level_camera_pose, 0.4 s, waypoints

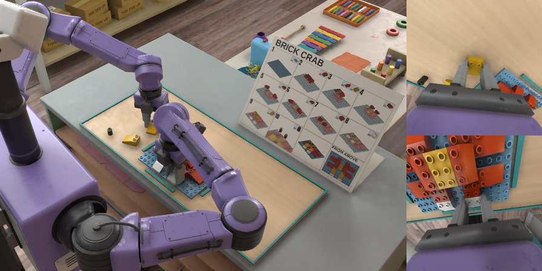R -79 968 869, 0 100 0, 73 0 -68, 30. L -156 975 1091, 0 100 0, 95 0 -31, 31. Base. Camera 1004, 0 68 73, 100 0 0
R480742467500600500573500432030 L461744523500600500595500469031 B500500500

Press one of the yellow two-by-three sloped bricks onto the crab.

R480743467500600500573500432021 L461744523500600499595500469000
